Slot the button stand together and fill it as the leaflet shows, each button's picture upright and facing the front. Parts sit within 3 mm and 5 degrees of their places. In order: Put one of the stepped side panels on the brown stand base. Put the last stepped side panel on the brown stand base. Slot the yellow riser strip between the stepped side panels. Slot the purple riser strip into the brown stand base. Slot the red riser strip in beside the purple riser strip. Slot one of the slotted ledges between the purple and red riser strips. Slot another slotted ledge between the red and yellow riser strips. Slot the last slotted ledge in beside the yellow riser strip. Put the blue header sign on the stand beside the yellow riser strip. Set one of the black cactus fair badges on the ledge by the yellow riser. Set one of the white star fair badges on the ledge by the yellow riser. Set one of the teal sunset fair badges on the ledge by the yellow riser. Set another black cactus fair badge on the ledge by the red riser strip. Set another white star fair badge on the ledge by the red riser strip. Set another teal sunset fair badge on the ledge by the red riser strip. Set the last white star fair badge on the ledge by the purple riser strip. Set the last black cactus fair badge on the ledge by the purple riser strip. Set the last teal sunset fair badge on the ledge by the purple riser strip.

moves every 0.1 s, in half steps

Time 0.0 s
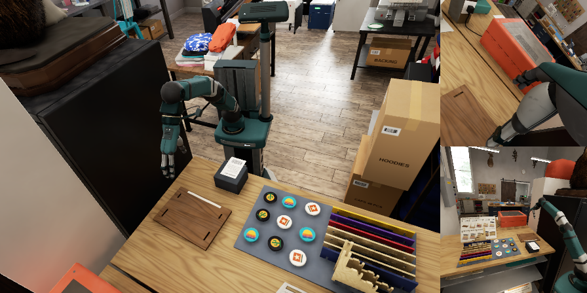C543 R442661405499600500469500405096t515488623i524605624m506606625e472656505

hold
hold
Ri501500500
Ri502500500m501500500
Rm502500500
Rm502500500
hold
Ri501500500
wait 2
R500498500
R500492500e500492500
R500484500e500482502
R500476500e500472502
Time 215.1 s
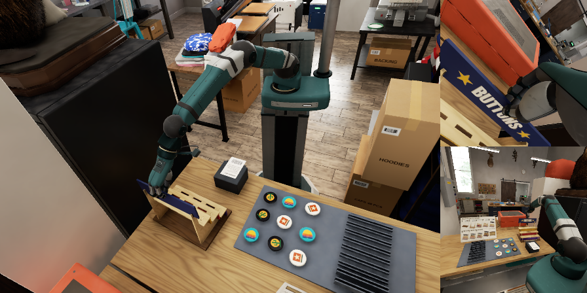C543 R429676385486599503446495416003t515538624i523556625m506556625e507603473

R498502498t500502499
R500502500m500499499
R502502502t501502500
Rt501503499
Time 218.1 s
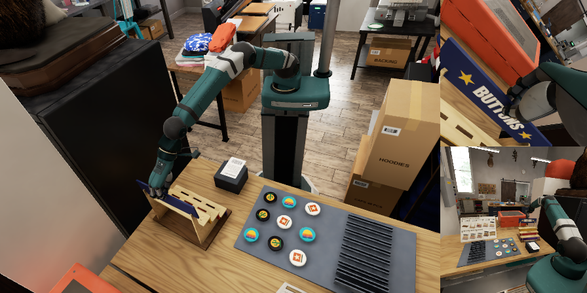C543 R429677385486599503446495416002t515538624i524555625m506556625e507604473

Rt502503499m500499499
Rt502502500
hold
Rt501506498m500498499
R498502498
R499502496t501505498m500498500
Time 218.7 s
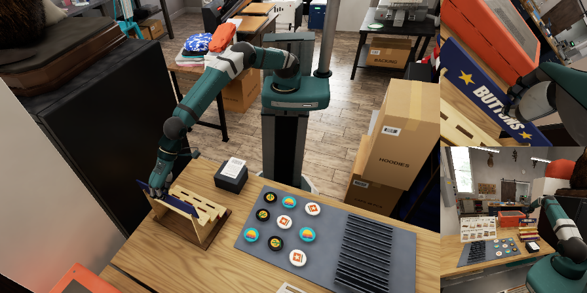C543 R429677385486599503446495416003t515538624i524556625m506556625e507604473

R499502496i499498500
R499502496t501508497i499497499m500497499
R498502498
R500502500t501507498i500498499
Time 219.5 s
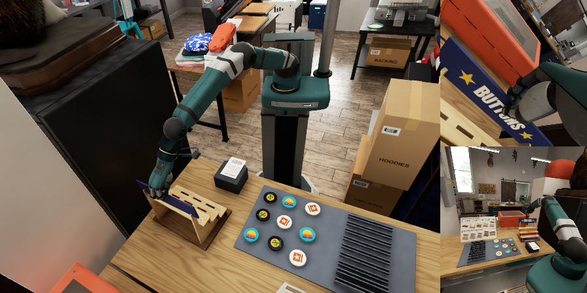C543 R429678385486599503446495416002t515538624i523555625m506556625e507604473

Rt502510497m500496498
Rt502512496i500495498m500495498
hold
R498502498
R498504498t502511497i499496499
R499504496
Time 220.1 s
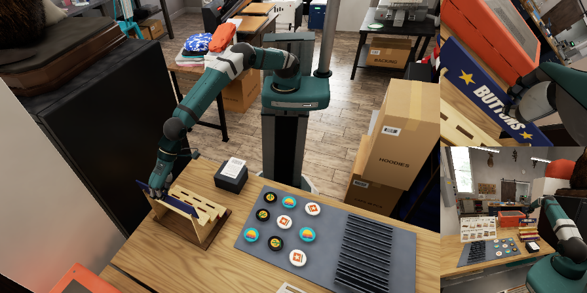C543 R429678385486599503446495416002t515539624i524555625m506556625e507604472

hold
Rt501509497
R500502502t501507498i499497499m500496499
Rt501505498i499498499m500497499
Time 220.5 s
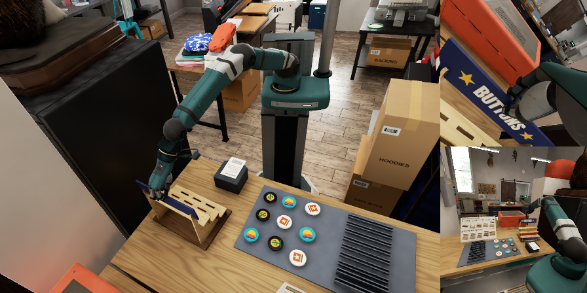C543 R429678385486599503446495416002t515539624i524555625m506556625e506605472

Rt501504498m500498499
R500500500t500503499i500499499
Ri500499500
Rt501508498i500498500m500497499
Rt501511497i499496499m499496499
R500500500t501510497m499497499
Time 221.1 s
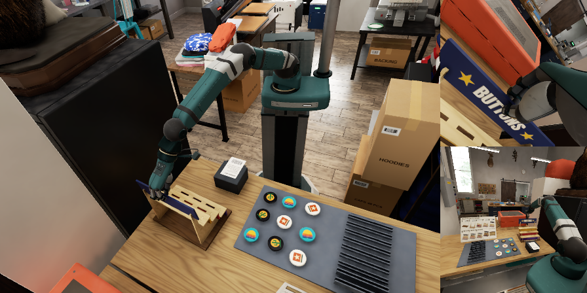C543 R429679385486599503446495416002t515539624i524555625m506556625e506605472

R502504500t501507498i499497499
R502508502t501505499i500498500m500498499
R502510502t500504499i500499500
R502510502t500503499m500499499
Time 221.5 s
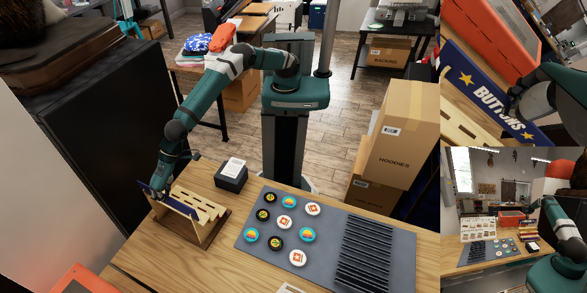C543 R429680385486599503446495416003t515538625i524556626m506556625e507604472

R502510502t500502499i500499499
R502508500
R502504500m500499500
Rt500504499m500499500
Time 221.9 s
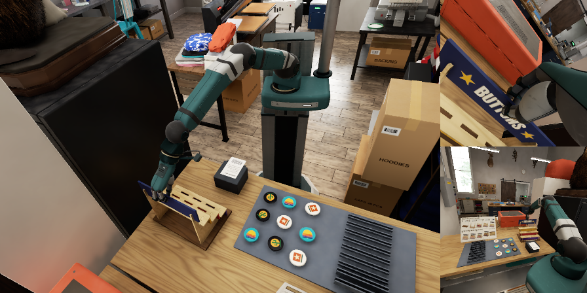C543 R430681385486599503446495416003t515538624i524556625m506556625e507604472

Rt501507498i499498499m500497499
Ri499497499
Rt500505498i499498499m500498499
Rt500501500i500499500m500499500
Rt500498500i500501500m500501500
Rt500496500i501504500m500504500
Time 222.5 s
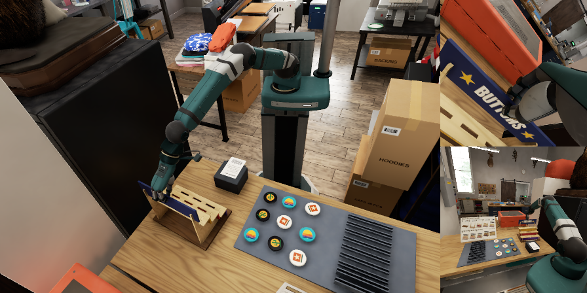C543 R430681385486599503446495416005t515537624i524557625m506557625e507604472

hold
hold
R500498500
R500486500t500499500
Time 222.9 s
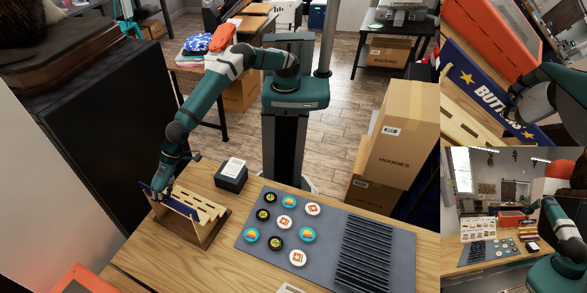C543 R430681385486599503446495416011t515534624i524560625m506560625e507604472

R500474500
R500468502
R500470500
R500482500
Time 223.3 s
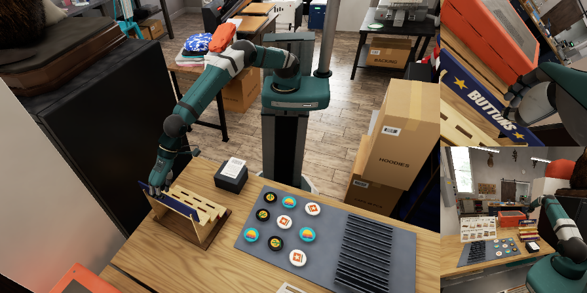C543 R430675385486599503446495416011t515534624i524560625m506560625e507602473

hold
hold
R524476504500498498500t500493500i500507500m500507500
R549458511503498496500t500483500i500517500m500517500
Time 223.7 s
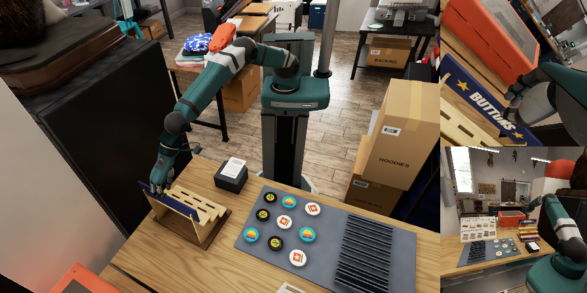C543 R433671386487599503446496416018t515531624i524563625m506563625e509600474

R573476522503498494500
R586510528503498492500
R593528527503496492500
R593534527506496491500
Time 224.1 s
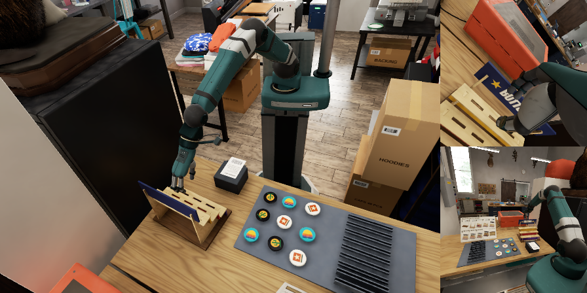C543 R452674392492600505448500414044t515517624i524577625m506577625e518588479

R591540527506496491500
R587548524503496492500
R583554521503496492500
R580558521505494493500
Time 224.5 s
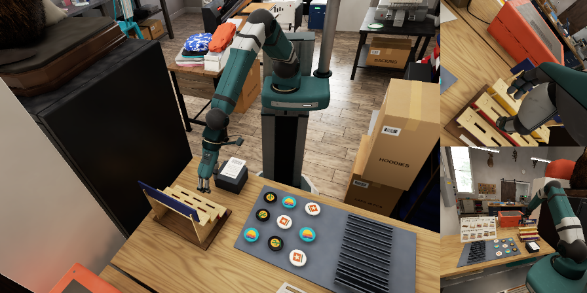C543 R471685398497600508451505413045t515517624i524577625m506577625e525582481

R580560521505494493500
R582560521505494493500
R582560521503494494500
R582560521503494494500
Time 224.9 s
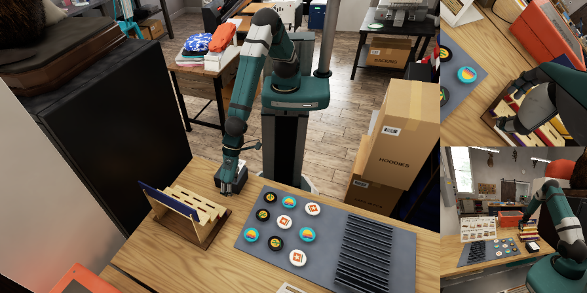C543 R489698403500599510456510411045t515517624i524577625m506577625e529581480

R582560521505492495500
R582560521505492495500
R580558521505492495500
R582560521505492495500
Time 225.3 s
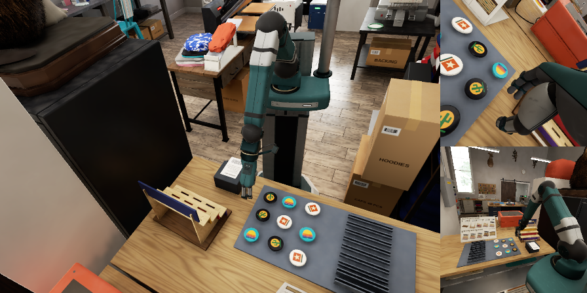C543 R506711408504599514462514409045t515517624i524577625m506577625e532583476

R583560521505490495500
R580558521505490495500
R564548518505492495500
R546534513503494496500
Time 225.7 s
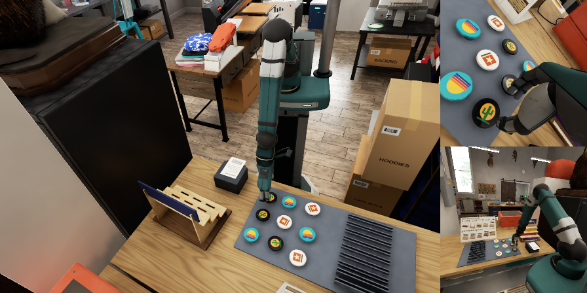C543 R521723412506598518469519407045t515517624i524577625m506577625e536587470

R526516505
R510504500
hold
R502500500
R500504500
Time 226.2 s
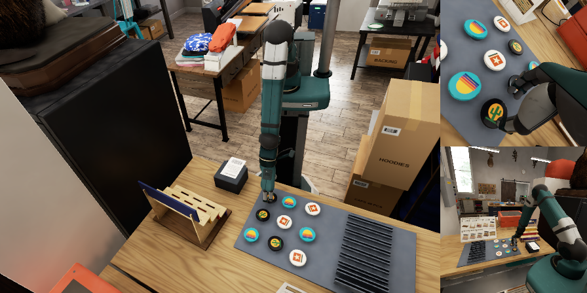C543 R523724413506598518470519407045t515517624i524577625m506577625e537588468

R500526500
R500548500
R500544500
R502528502500500500500
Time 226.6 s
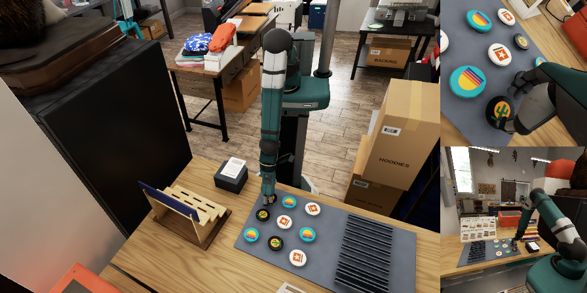C543 R523732413506598518470519407045t515517624i524577625m506577625e536593464

R504514513
R507506520
R504502513496500501500
R502502502493500503500
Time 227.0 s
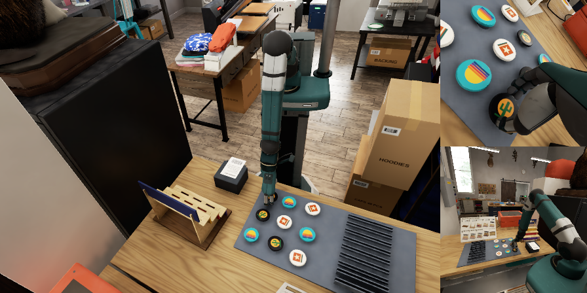C543 R524734415506598517470518406045t515517624i524577625m506577625e536594463

R502502500491500502500
R502504502489500504500
R502504502489500504500
R502504502
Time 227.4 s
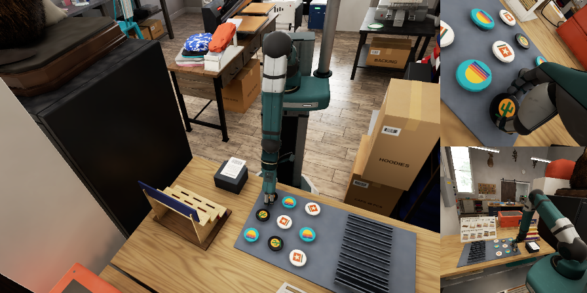C543 R525735415503599510469510405045t515517624i524577625m506577625e536595463

R502504502
hold
hold
hold
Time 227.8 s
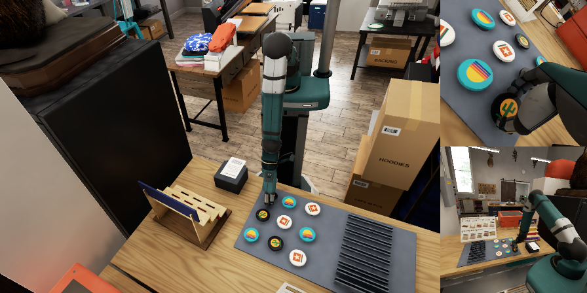C543 R525735416503600509469510405045t515517624i524577625m506577625e536595462

R502498502t500505500i499496500m500495500
R501498506
R503500507498500502500t500505500i500496500m500495500
R503500507496500501500t500504500i500496500m500495500
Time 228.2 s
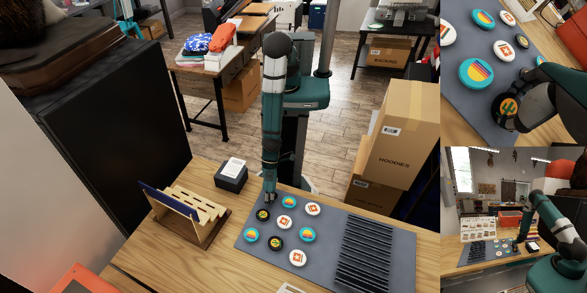C543 R525735417503600508469509405036t515521624i524573625m506572625e536595462

R503498507496500501500i500496500m500495500
R501496508496500501500t500503500m500495500
R502486511491500502500t500503500i500496500m500499499
R503476515489500504500t500503500m500499499
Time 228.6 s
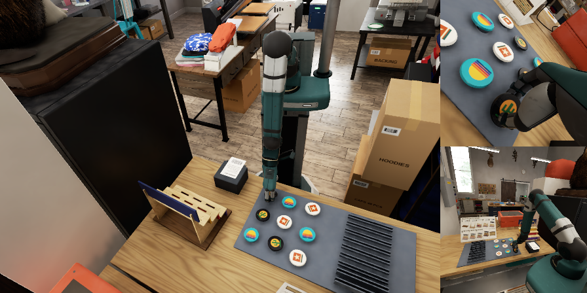C543 R525733418501600504469504405030t515525624i524569625m506570626e536594463

R505472515t500503500i500496500
R505476515t500503500i500496500
R505482517500500500500t500503500
R505484517t500503500i500496500
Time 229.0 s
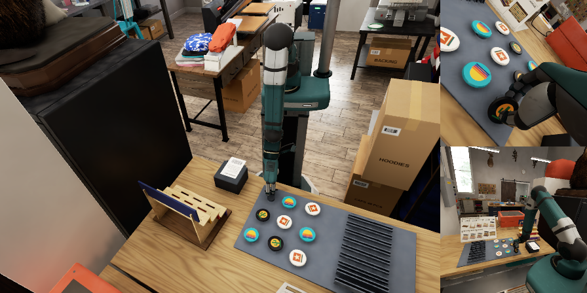C543 R526728421500600500469500405024t515528624i524564625m506570625e537589467

R503488517t500498500i500496500
R504492513i500496500
R502498509i500496500
R501500504i500496500
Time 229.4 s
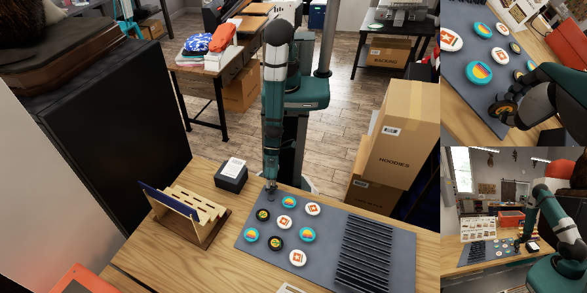C543 R527726424500600500469500405024t515527624i524560625m506570625e538587469

Ri500496500
Ri500496500
Ri500496500
Ri500495500
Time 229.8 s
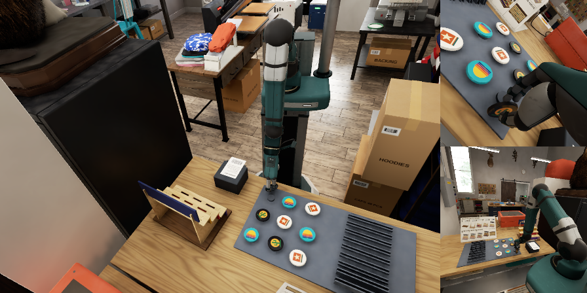C543 R527726425500600501469501405022t515526624i524555625m506570625e538587469

Ri500495500
Rt500503500i500499500m500498500
Rt500505500i500498500m500495500
Rm500495500
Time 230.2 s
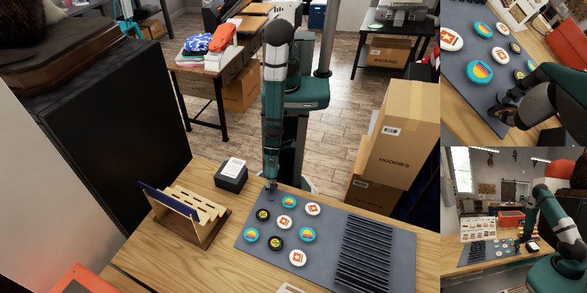C543 R527726425500600501469501405017t515528624i524552625m506569625e538587469

Rt500504500m500495500
Rt500504500m500495500
Rt500504500m500495500
Rt500504500m500495500
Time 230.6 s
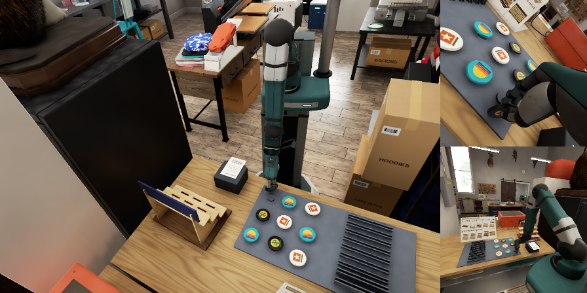C543 R527726425500600501469501405009t515533624i524551626m506562625e538587469

Rt500499500m500495500
Rm500495500
Rm500494500
Rm500494500
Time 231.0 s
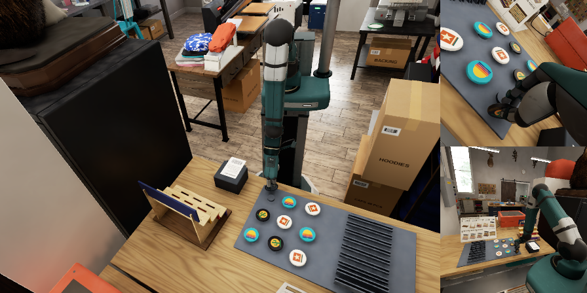C543 R527726425500600501469501405007t515532624i524551626m506556626e538587469

Rm500494500
Rt500504499i499497499m500499499
Rt500509498i499496498m500499498
Rt501512497i498494498m500498497
